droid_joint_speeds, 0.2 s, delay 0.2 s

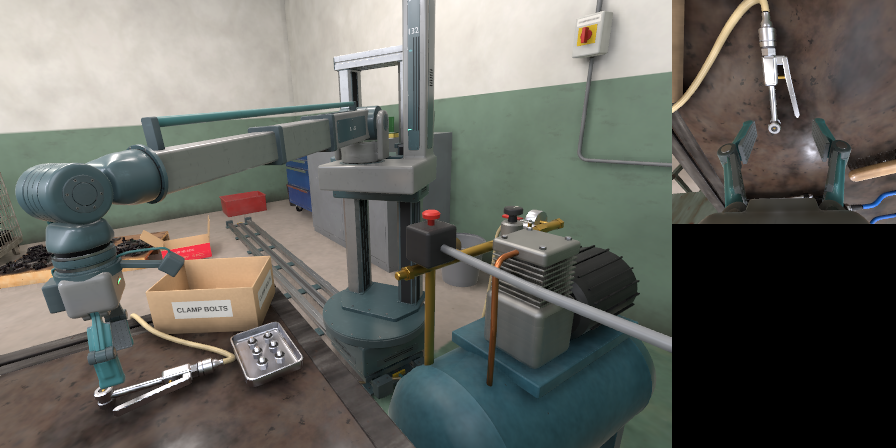R joints -5 87 215 263 0 -88 41, 982 77 79, -1 0 -100, 60 80 0, 70. Torso joints 499. Base. Camera 1162 543 366, -82 -49 -29, -50 86 -7

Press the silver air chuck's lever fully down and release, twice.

[0.00, 0.00, 0.000, 0.000, 0.00, 0.00, 0.00, 0.27, 0.000, 0.000, 0.000, 0.00]
